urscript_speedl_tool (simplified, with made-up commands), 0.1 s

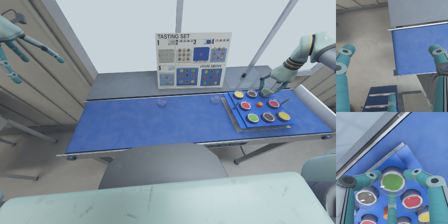R 540 434 449, 0 100 0, 44 0 -90, 48, tips 0 -30 146, 28 16 146, -28 17 146. L -495 238 383, 0 100 0, 89 0 47, 142, tips 0 82 147, 71 -41 147, -71 -41 147. Base. Camera 509, 0 81 58, 100 0 0

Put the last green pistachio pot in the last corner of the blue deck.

right: speedl(in_tool([0.007, 0.004, 0.005, 0.00, 0.00, 0.00]), a=5)
right: rq_move(196)
right: set_thumb([0.000, -0.009, 0.009])
right: set_index([-0.012, 0.011, -0.004])
right: set_middle([0.000, 0.000, 0.000])
left: speedl(in_tool([0.000, 0.000, 0.000, 0.00, 0.00, 0.00]), a=5)
left: rq_move(0)
left: set_thumb([0.000, 0.000, 0.000])
left: set_index([0.000, 0.000, 0.000])
left: set_middle([0.000, 0.000, 0.000])
set_base([0.000, 0.000, 0.00])
